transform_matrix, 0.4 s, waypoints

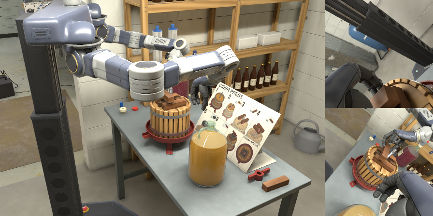R 484 -198 1111, 0 0 -100, -26 97 0, 37, tips 15 21 124, 24 73 125, 6 73 125, -10 40 66, -21 39 60. L 384 133 1027, 1 -32 -95, 94 32 -10, 25, tips 15 -26 124, 24 -66 125, 6 -66 125, -10 -43 56, -22 -42 51. Base. Camera 206 -1167 1604, 12 88 -46, 99 -14 0
right matrix: -0.966 -0.259 0.003 0.484 -0.259 0.966 0.001 -0.198 -0.003 0.000 -1.000 1.111; gripper: 0.037; thumb: 0.015 0.021 0.124; index: 0.024 0.073 0.125; middle: 0.006 0.073 0.125; ring: -0.010 0.040 0.066; little: -0.021 0.039 0.060
left matrix: -0.337 0.941 0.010 0.384 0.890 0.322 -0.324 0.133 -0.308 -0.100 -0.946 1.027; gripper: 0.025; thumb: 0.015 -0.026 0.124; index: 0.024 -0.066 0.125; middle: 0.006 -0.066 0.125; ring: -0.010 -0.043 0.056; little: -0.022 -0.042 0.051
base: 0.000 0.000 0.000

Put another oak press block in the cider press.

right ring: -0.010 0.041 0.065
left matrix: -0.337 0.941 0.011 0.385 0.889 0.322 -0.324 0.133 -0.309 -0.100 -0.946 1.017; gripper: 0.010; thumb: 0.015 -0.046 0.118; index: 0.022 -0.056 0.123; middle: 0.005 -0.057 0.122; little: -0.021 -0.041 0.051
